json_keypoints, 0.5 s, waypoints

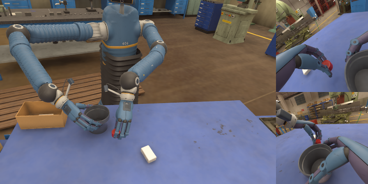R 796 -476 950, 7 81 -58, 100 -8 0, 116, tips 15 -38 132, 23 104 142, 6 101 142, -11 97 138. L 917 -415 938, -1 -23 -97, -94 33 -7, 40, tips 15 -13 144, 24 -68 143, 6 -67 142, -10 -62 137. Camera 1412 -626 1540, -70 43 -57, 47 88 8
{"right": {"points": [788.5, -573.3, 1019.0, 728.6, -470.1, 949.7, 864.3, -481.1, 949.9], "thumb": [15.2, -38.3, 132.2], "index": [23.2, 103.7, 142.4], "middle": [5.8, 101.1, 142.4], "ring": [-10.7, 97.3, 137.7]}, "left": {"points": [917.6, -387.6, 1055.2, 888.4, -405.5, 936.3, 944.8, -425.1, 940.5], "thumb": [14.6, -12.6, 144.2], "index": [23.6, -68.1, 142.5], "middle": [6.0, -66.7, 142.2], "ring": [-10.2, -61.7, 137.4]}}

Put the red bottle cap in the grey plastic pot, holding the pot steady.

{"right": {"points": [788.6, -573.4, 1018.5, 731.3, -470.3, 949.4, 861.8, -480.8, 949.5], "thumb": [14.7, -26.4, 138.2], "index": [22.6, 92.8, 143.4], "middle": [5.9, 89.6, 142.3], "ring": [-10.8, 96.2, 137.7]}, "left": {"points": [902.3, -394.8, 1116.9, 886.4, -408.7, 996.7, 926.5, -429.0, 1002.2], "thumb": [14.8, -15.6, 144.3], "index": [23.1, -64.0, 141.7], "middle": [6.0, -65.7, 141.9], "ring": [-10.2, -61.9, 137.5]}}
